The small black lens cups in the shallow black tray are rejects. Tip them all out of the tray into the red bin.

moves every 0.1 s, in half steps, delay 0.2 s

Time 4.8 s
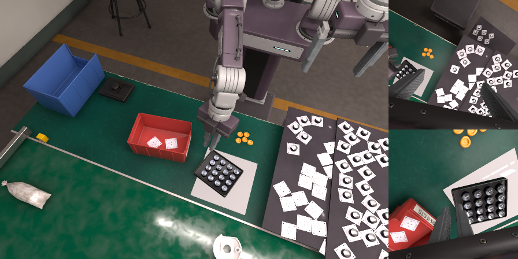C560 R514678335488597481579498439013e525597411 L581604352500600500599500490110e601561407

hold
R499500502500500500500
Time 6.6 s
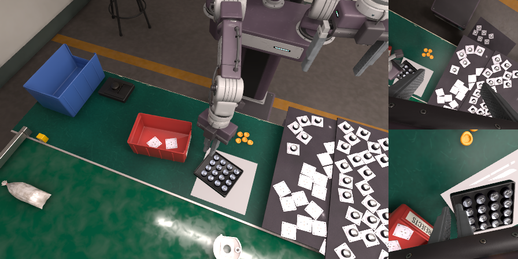C560 R513683335488597481579498439013e524600409 L581604352500600500599500490110e601561408

R501512503
R501510503
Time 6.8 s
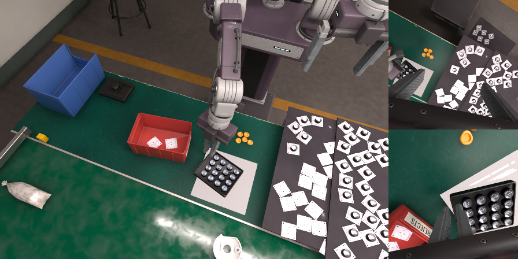C560 R513685335488597481579498439013e524601409 L581604352500600500599500490110e601561408

R501510503
R499510502
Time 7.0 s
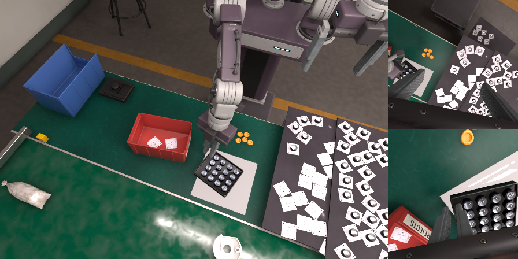C560 R514686335488597481579498439013e525602409 L581604352500600500599500490110e601561408

R499510502
R499508502
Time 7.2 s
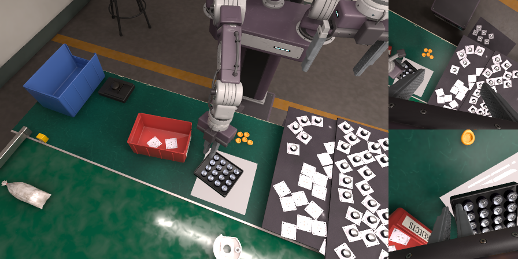C560 R514687335488597481579498439013e525602409 L581604352500600500599500490110e601561408

R501510503
R501498503
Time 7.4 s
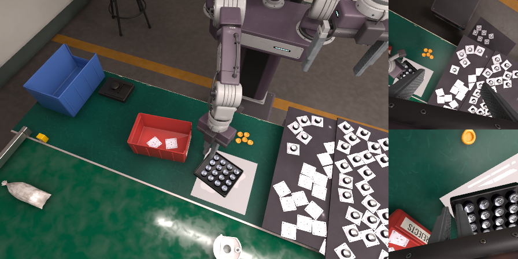C560 R513688335488597481579498439013e524603409 L581604352499600500599501490110e601561408

hold
hold
